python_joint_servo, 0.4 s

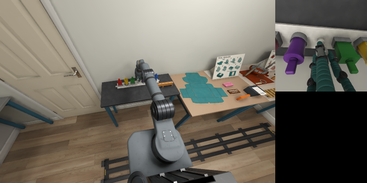R joints 4 -6 86 27 -15 59 116, 818 16 73, 29 3 -96, -74 64 -20, 32. Torso joints 872. Base. Head -9 52. Camera 14 156 879, 61 -10 -79, -16 -99 0
arm.servo_j([0.067, -0.104, 1.496, 0.479, -0.254, 1.023, 2.020])
arm.gripper.move(0.032)
torso.move(0.872)
base.move(0.000, 0.000, 0.000)
head.move(-0.163, 0.909)

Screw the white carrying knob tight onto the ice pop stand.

arm.servo_j([0.067, -0.104, 1.495, 0.480, -0.254, 1.023, 2.020])
arm.gripper.move(0.042)
